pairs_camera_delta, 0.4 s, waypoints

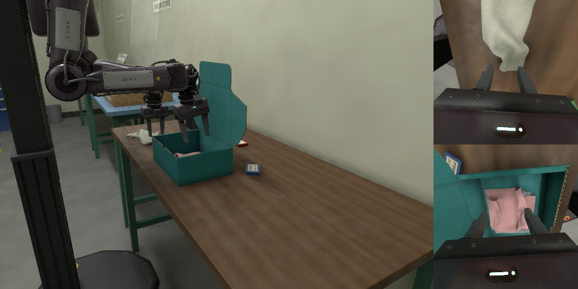R -70 -31 1018, 15 90 40, -86 32 -39, 70. L -270 -51 1312, 0 95 33, 87 -16 46, 44. Base. Camera 446, 0 -94 -33

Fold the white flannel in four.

R: position x=+0 y=+0 z=+0 | L: position x=-33 y=-141 z=+49 rotation rx=+2.9 ry=+1.7 rz=-5.4 | base forward=+0 left=+0 turn_left=+0.0
